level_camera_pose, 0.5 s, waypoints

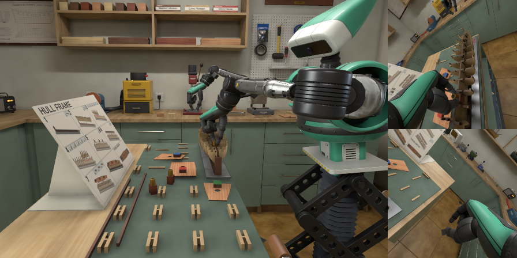R 6 162 1413, 0 100 0, -98 0 -21, 4, tips 15 33 124, 16 61 125, 6 44 74, -10 40 66, -21 39 60. L 77 220 913, -2 100 -1, 57 1 -82, 3, tips 15 -34 124, 16 -58 125, 7 -45 63, -10 -43 56, -22 -42 51. Base. Camera 335, 0 19 98, 100 -1 0
R502540603500600500402500479004t500500500i500500500m500500500r500500500l500500500 L519555478498600499557501418003t500500500i500500500m500500500r500500500l500500500 B500500500

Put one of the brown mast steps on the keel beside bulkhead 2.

R501540603500600500402500479004r500500499 L519555478498600499557501418007t500503500i500497500m500500501 B501500500
